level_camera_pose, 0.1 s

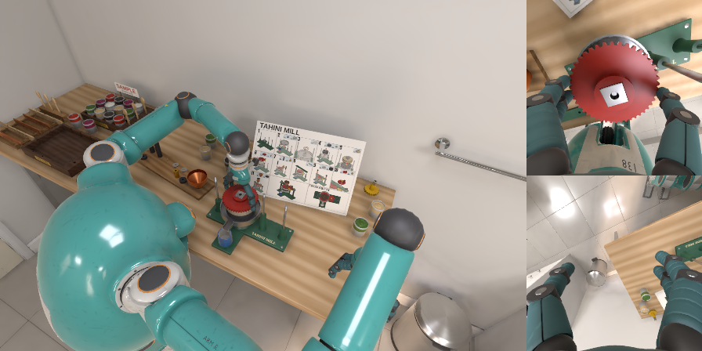R 227 618 263, 1 100 0, -66 0 75, 115, tips 0 -67 146, 12 65 147, -12 66 147. L -58 774 664, 1 100 0, 66 0 -75, 121, tips 0 70 146, 12 -68 147, -12 -68 147. Base. Camera 926, 2 71 70, 100 -3 0
R557655316501600500434500575115t500500500i500500500m500500500 L485693416501600500566500425121t500500500i500500500m500500500 B500500500

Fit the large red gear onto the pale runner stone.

L485693416501600500566500425126t500505500i500496500m500494500
